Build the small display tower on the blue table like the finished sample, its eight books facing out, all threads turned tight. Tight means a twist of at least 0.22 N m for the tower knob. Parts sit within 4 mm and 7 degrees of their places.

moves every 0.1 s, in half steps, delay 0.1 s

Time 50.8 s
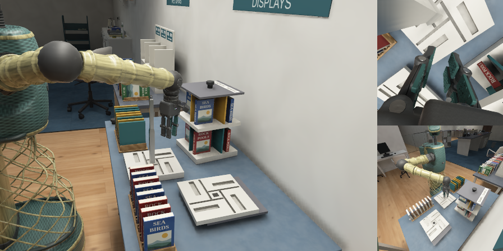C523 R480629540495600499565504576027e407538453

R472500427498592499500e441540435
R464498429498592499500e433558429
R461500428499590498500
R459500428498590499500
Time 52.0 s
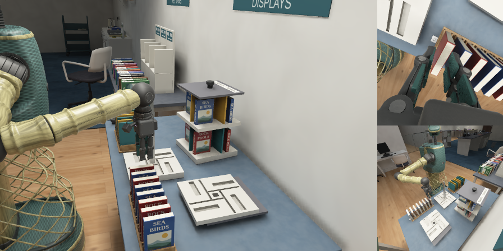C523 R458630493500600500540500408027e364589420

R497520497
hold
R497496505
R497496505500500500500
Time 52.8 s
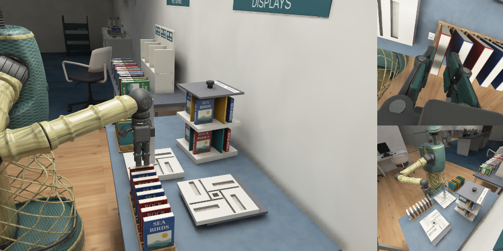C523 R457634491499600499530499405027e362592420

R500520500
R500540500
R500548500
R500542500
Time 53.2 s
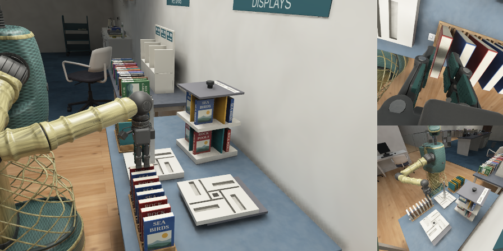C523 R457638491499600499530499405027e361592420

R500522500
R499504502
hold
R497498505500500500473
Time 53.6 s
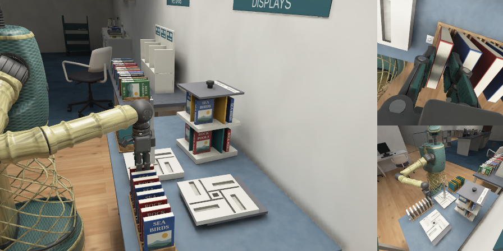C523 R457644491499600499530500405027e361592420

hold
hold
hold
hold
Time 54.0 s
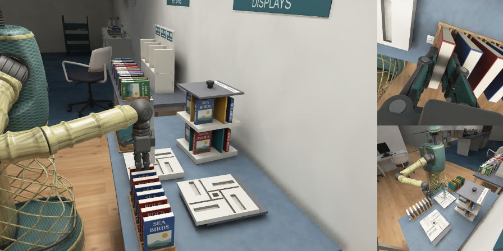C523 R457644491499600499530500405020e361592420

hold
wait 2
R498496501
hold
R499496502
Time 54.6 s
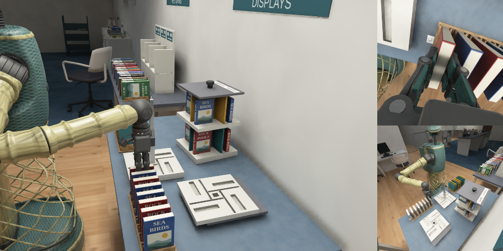C523 R457644491499600499530499405020e361592420

hold
hold
R498476501
R499450502
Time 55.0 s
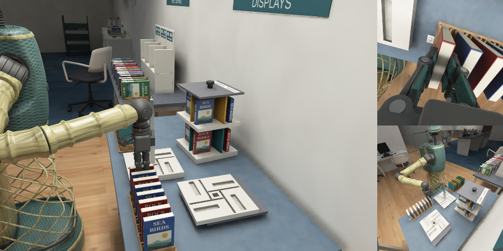C523 R457644491499600499530499405020e361592420

R506428513500488500500
R516420527500470500500
R530440548500446500500
R541472567502426499500
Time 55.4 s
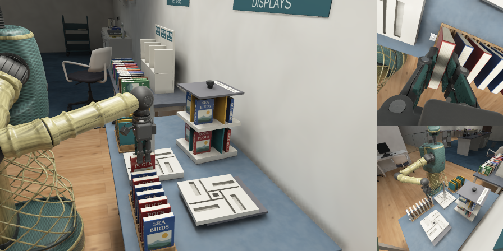C523 R459631493499600500540500408020e365587420

R548492576502414499500
R548498578502410499500
R548498578501408498500
R548500578502408499500
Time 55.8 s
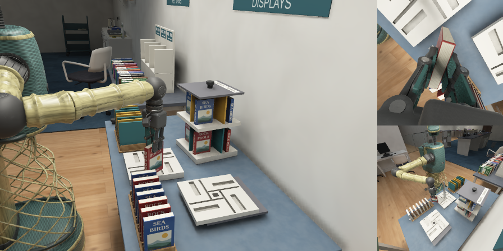C523 R469627508498600500586502449020e381562427

R550502577502410499500
R550504575502410499500
R545504573502408501500e566458567
R540504570502408501500e562470566
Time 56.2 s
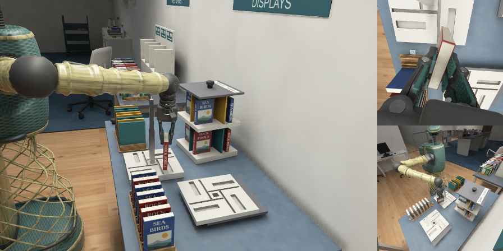C523 R479628525497600500599503515020e398542443

R525506568502408501500e551478558
R508506566502408499500e543484552
R486504570500410500500e532488541
R466500574498410501500e527488536
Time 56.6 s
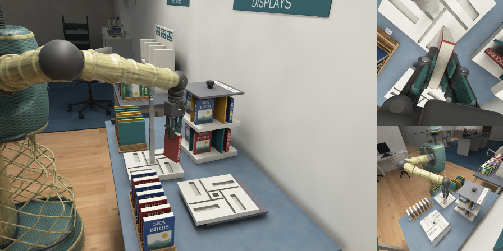C523 R485629541495600498566505575020e410537456

R454498575498408501500e524488533
R449500572498410501500e521488532
R455504562499422502500e521494530
R462512550499436502500e518496526
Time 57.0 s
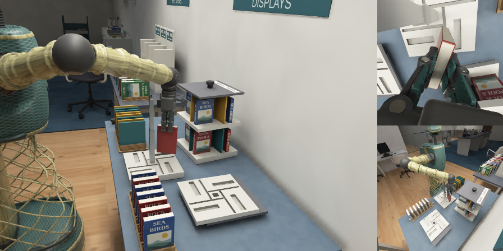C523 R476629557497600493503507600020e416534464

R476524532500460500500
R488532516500482500500
R495522505
hold
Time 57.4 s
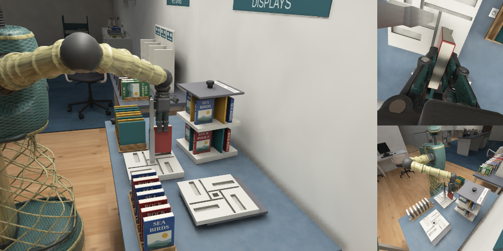C523 R470634564499600492470507595020e419534469

R500498500
hold
hold
hold
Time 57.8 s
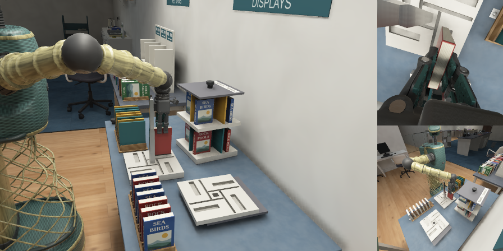C523 R470635564498600492470507595020e419534469

R499500502
R498502507
R498506509500498500500
R500506508
R500506508
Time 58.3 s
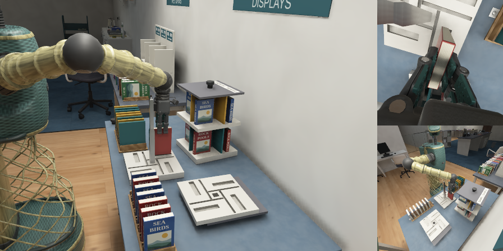C523 R470636565498600492470507595020e420534470

R498506509
R499504511
R501502512
R503500510502500499500
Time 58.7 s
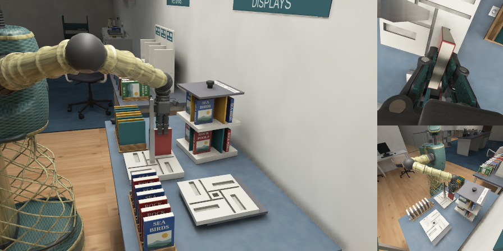C523 R470638567498600492469507595020e421534472

R500500500504500499500
R498500492508500498500
R497502490510500497500
R499502490508500500500
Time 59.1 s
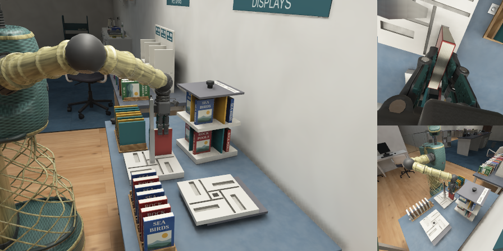C523 R471638567499600495469504595020e420535470

R500502492506500500500
R498504494504500499500
R497508497
R498510499
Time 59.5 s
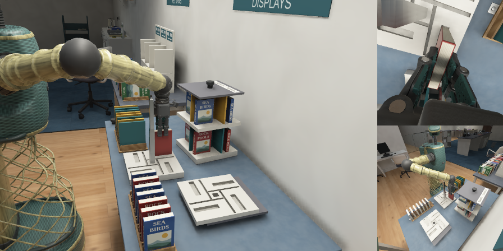C523 R470640565500600500469500595020e418537466

R498506501
R498502501500500500510
hold
hold
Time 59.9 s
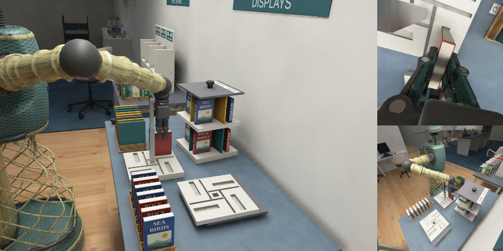C523 R470641565500600500469500595022e418538466

hold
hold
hold
R498476501e496502495
R500450500500502500500
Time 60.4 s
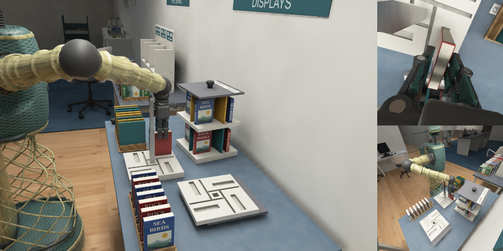C523 R470641565500600500469500595030e418538466

R508428492500510500500
R517424479500524500497
R536446457500548500500e476494473
R553476436500572500500e480506474
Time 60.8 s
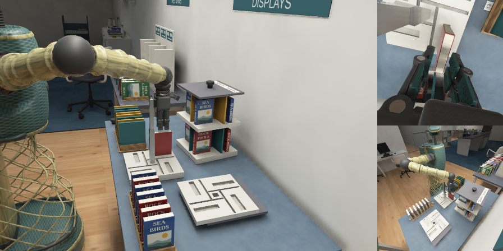C523 R472628563500600501478499598027e414534462

R555498423501584502500e480510472
R548504418501588502500e477512469
R531504415498592501500e471516462
R515502411498592499500e462522452
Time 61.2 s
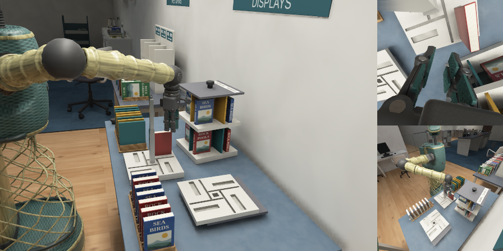C523 R483625547500600501537499593027e410537456

R493504407498590501500e450534439
R477504403500590500500
R469506401498590501500
R463504402498592501500
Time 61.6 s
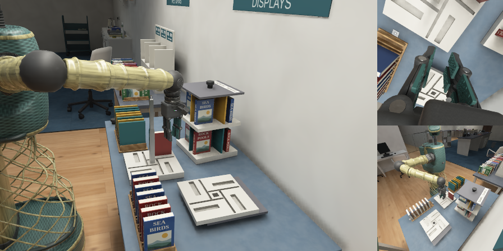C523 R483626526500600501588499548027e399544443

R463504404498592501500
R463506402499590502500
R463506402499590502500
R463506402499590502500
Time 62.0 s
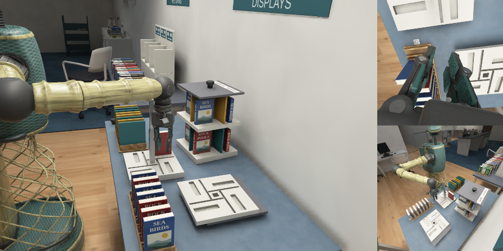C523 R475627504500600500598500480027e382561428

R463504402498590501500
R463504402498590501500
R465506412499582502500
R469508426499572502500
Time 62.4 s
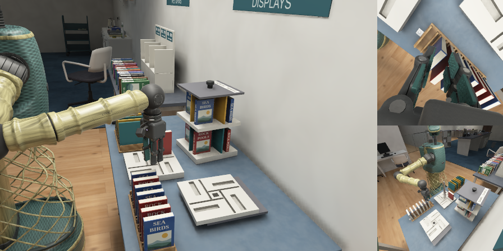C523 R468629483500600500564500423027e365587421

R479518454496546501500
R489528482496522501500
R494518502
hold
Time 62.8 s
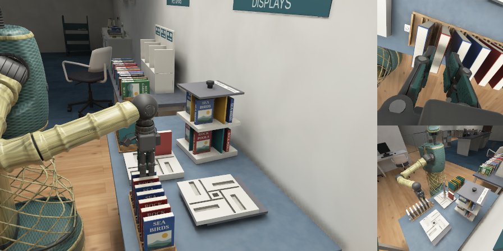C523 R464633470499600500531500405027e357598420

R496494507
hold
hold
hold
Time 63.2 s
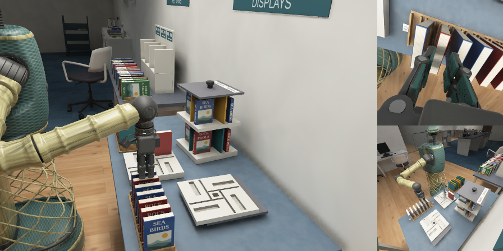C523 R463634470499600499531500405027e357597419

hold
hold
hold
R502504499
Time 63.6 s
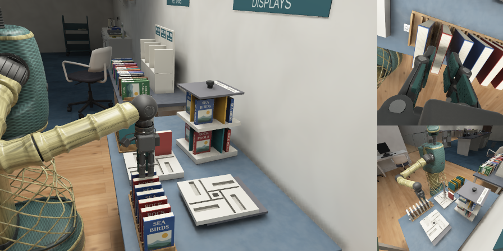C523 R463634471499600499531499405027e358597419

R502504499
hold
hold
hold
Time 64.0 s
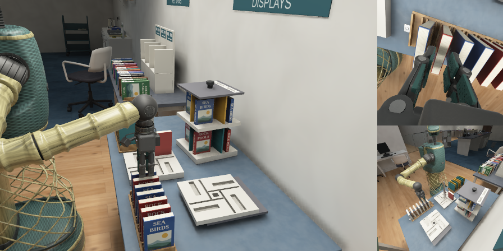C523 R463634472499600499531499405027e358597419

R499524498
R501544496
R501550496500502500500
R499544498
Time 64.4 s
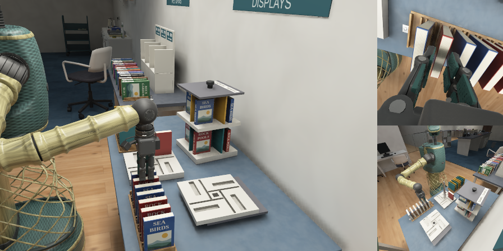C523 R463638471499600499531499405027e357598419

R500526500
R500508500
hold
R499498502500500500473
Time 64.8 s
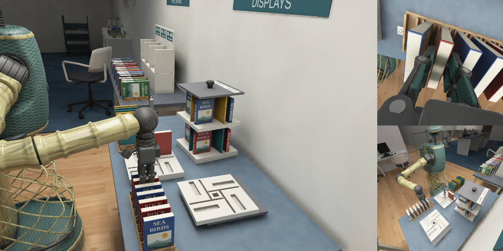C523 R463644471499600499530499405027e356598419

hold
hold
hold
hold
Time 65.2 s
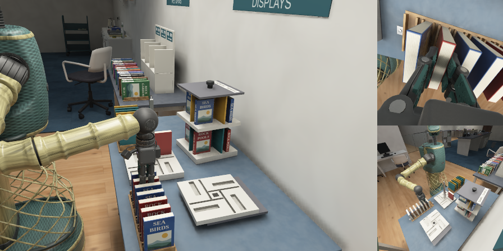C523 R463645471499600499530500405020e356598419

hold
hold
hold
R497494505
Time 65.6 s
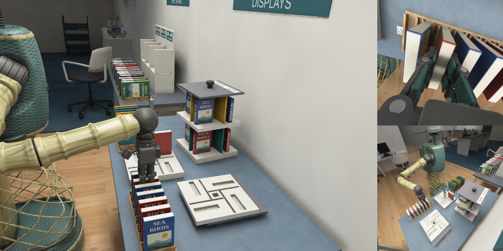C523 R463645471499600499530500405020e356598419

hold
hold
hold
R497476503
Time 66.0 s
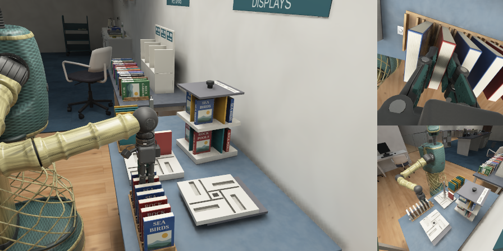C523 R463644471499600499530499405020e356598419

R497450503
R499422502
R499400502e510472497
R499384504e516462498
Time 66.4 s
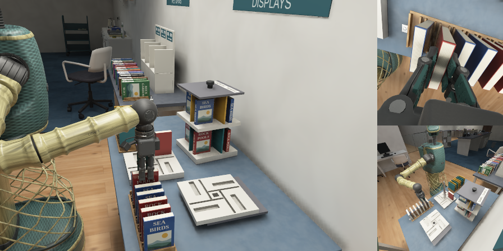C523 R463634471499600499530500405020e357596419

R498382507
R496394516500504500500
R493410529500514500500
R485454558502530501500
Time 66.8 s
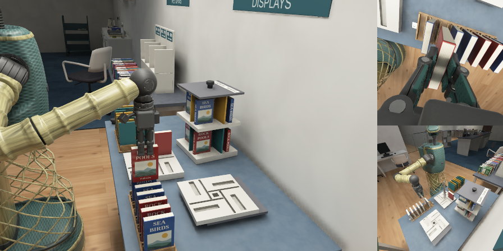C523 R463610472499600499529500404020e362588419

R476494585502544501500
R472522603502552499500
R470534610504558499500
R468540610506560498500
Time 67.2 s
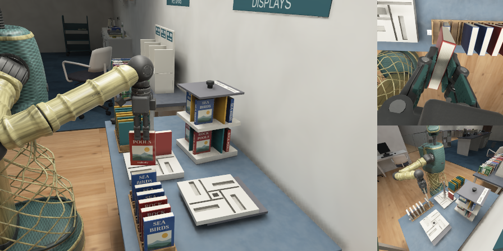C523 R458606488500600500499500400020e366582420

R468538610506560498500
R470538610506560498500
R472540609503560497500
R471542607503560497500
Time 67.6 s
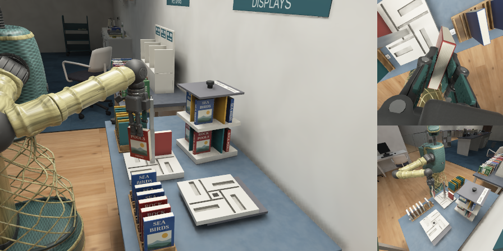C523 R451614512502600502455502411020e372574423

R471540605503560497500e550432530
R471540605505560496500
R472540603505558496500
R473540597504554499500
